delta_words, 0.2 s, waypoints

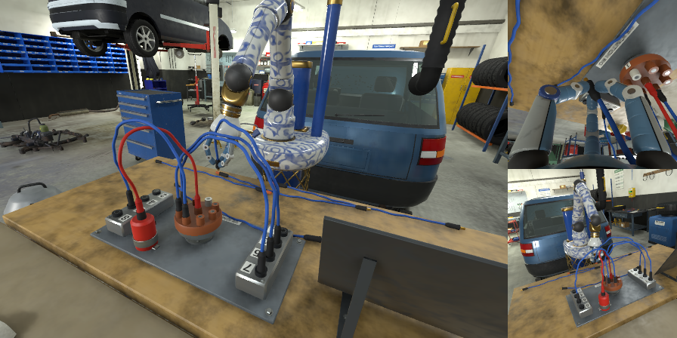R -101 263 660, -24 97 -4, -36 -12 -93, 12, tips 0 -14 144, 12 6 144, -13 7 144. Base. Camera 432, 1 39 92, 100 -3 0

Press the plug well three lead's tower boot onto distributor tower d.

R right 7 up 9 near 48 tipnear 9 cw 7 tipleft 2 close 11t500507496i485496492m515495492 B500500500
